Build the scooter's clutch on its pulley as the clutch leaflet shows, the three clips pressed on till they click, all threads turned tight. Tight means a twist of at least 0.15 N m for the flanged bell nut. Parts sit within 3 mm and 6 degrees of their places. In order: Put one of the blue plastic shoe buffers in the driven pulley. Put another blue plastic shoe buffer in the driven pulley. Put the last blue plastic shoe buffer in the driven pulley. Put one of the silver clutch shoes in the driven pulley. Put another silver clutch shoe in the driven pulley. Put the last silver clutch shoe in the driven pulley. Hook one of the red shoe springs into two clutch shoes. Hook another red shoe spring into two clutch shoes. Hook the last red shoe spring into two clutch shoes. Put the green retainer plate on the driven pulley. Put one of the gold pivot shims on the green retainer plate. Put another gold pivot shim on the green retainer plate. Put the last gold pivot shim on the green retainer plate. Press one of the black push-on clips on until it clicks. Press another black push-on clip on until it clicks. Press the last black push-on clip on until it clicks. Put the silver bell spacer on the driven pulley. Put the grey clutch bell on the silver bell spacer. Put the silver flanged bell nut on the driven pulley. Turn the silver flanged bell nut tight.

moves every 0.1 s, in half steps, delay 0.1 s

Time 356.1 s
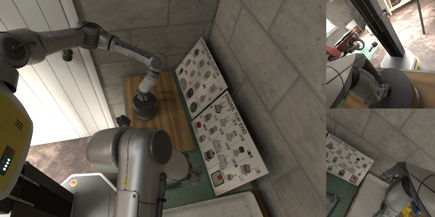C555 R507634286500600500600500507104t509490633i525612635m507613635r489613631e478593198 L477724420500600500558500581002t516463634i517437635m507453572r489456563e416641442

L498498498t505463482i507534482m500500497
L500500498t505463482m500500497r500499498
L500502498500504498500t504463482m500499498
L500504498500516498500t504463482m500499498r500498499
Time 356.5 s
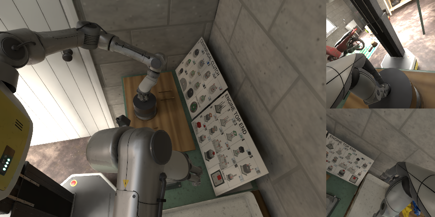C555 R507634286500600500600500507104t509490633i525612635m507613635r489613631e478593198 L477724420500600500559500581002t516463634i517437635m507453569r489455561e416641442

L500504498502526500500t504463482m500499499
L498504498502532500500t504464482
L498504498500534500500t504464483i507534482
L498504498500534500500t504464483
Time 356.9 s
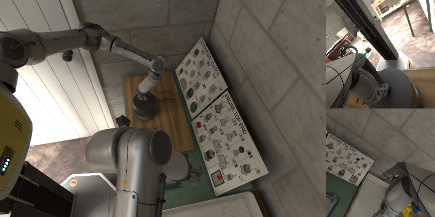C555 R507634286500600500600500507104t509490633i525612635m507613635r489613631e478593198 L478724420500600500574500568003t516463634i517436635m507452568r489453560e420641440

L498504498502530500500t504465483i507534482
Lt504466484
Lt504466484
Lt504465483i508536481
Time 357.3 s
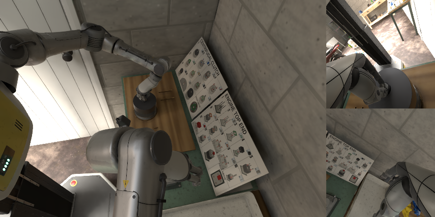C555 R507634286500600500600500507104t509490633i525612635m507613635r489613631e478593198 L478724420500600500581500558003t516463634i517435635m507452568r489453560e421641439

Lt504464483
Lt502477492i504523491
L498500496t500496499i501504499
L498496496t500501500i500499500
hold
Lt500500499
Lt500500499i500500499
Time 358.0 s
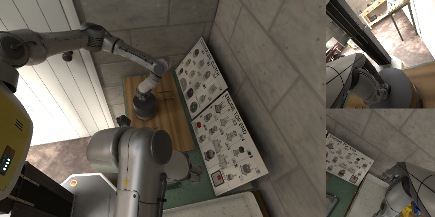C555 R507634286500600500600500507104t509490633i525612635m507613635r489613631e478593198 L478724420500600500582500558007t516465634i517433636m507452568r489453560e421641439

Lt500503499i500497499
Lt500503500i500495500
L498496498t499504500m500500501
L498476498t499505500i500495500m500500502r500502505
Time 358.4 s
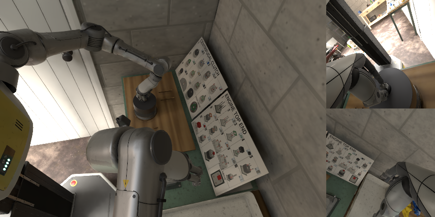C555 R507634286500600500600500507104t509490633i525612635m507613635r489613631e478593198 L478724420500600500582500557011t516468633i517429635m507452568r489453560e421641439

L498450498t499507500i500493500m500501506r500503507
L495424495500494500500t499509500i500491500m499500506r500503507
L491408491500484500500m499500507r500501506e485450528
L479412478500466500500m500500506
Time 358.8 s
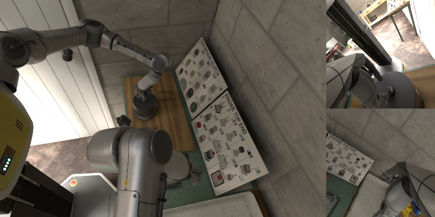C555 R507634286500600500600500507104t509490633i525612635m507613635r489613631e478593198 L477713420500600501580500560024t514476634i517421635m507452574r489457568e418634444

L470426468498448500500m500501505r500500503
L460444459498438500500
L458456455498434500500t500501501
L456466453498434500500
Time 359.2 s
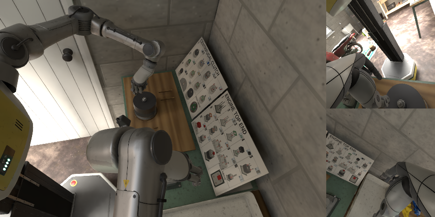C555 R507634286500600500600500507104t509490633i525612635m507613635r489613631e478593198 L471700413500600501554499584027t514479634i517419635m507453580r489457571e405624451

L456468451498434500500
L454468451498436500500e430440523
L453466449498438498500e436430518
L458470455496452499500e449436513
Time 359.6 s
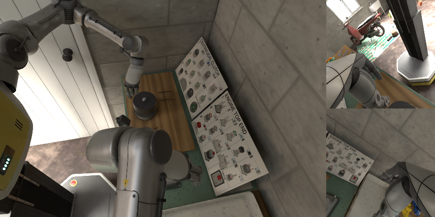C555 R507634286500600500600500507104t509490633i525612635m507613635r489613631e478594197 L463693404500600502512498599028t514480634i517419635m507453580r489457571e391612456

L467476464496468501500e469456506
L479486476498482500500
hold
hold
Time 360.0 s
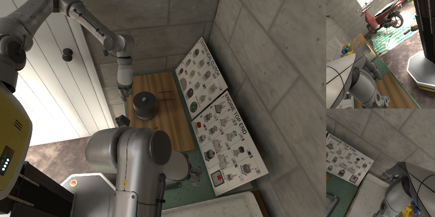C555 R507633286500600500600500507104t509490633i525612635m507613635r489613631e478593198 L457689398500600501492499600028t514480634i517419635m507453580r489457571e386605457

hold
hold
hold
hold
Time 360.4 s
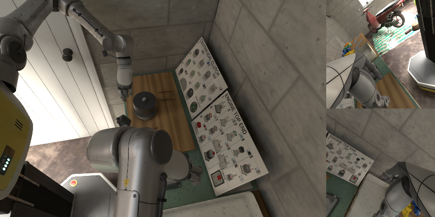C555 R507634286500600500600500507104t509490633i525612635m507613635r489613631e478593198 L457689398500600500491500600028t514480634i517419635m507453580r489457571e386605457

hold
hold
hold
hold
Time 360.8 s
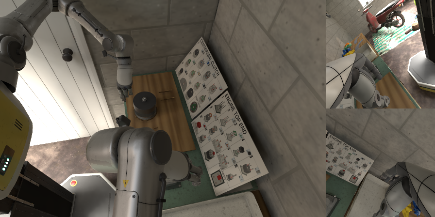C555 R507634286500600500600500507104t509490633i525612635m507613635r489613631e478593198 L457689398500600500491500600028t514480634i517419635m507453580r489457571e386605457

hold
hold
hold
hold
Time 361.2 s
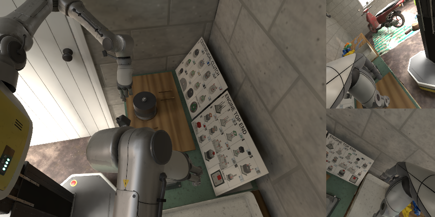C555 R507634286500600500600500507104t509490633i525612635m507613635r489613631e478593198 L457689398500600500491500600028t514480634i517419635m507453580r489457571e386605457

done
